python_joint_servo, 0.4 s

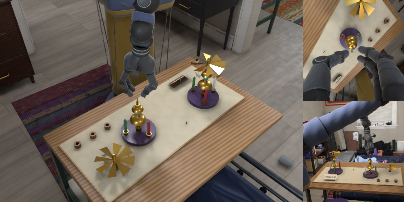R joints 115 32 -123 97 -74 19 -87, 791 -227 1043, -4 -8 -100, -54 -84 9, 24, tips 0 -24 176, 15 23 178, -15 22 178. Torso joints 723. Base. Camera 1609 -455 1800, -68 24 -69, 33 95 0
arm.servo_j([2.013, 0.556, -2.145, 1.694, -1.288, 0.333, -1.511])
arm.gripper.move(0.024)
arm.move_thumb(0.000, -0.024, 0.176)
arm.move_index(0.015, 0.023, 0.178)
arm.move_middle(-0.015, 0.022, 0.178)
torso.move(0.723)
base.move(0.000, 0.000, 0.000)

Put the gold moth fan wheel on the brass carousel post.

arm.servo_j([2.006, 0.544, -2.197, 1.570, -1.281, 0.353, -1.639])
torso.move(0.721)
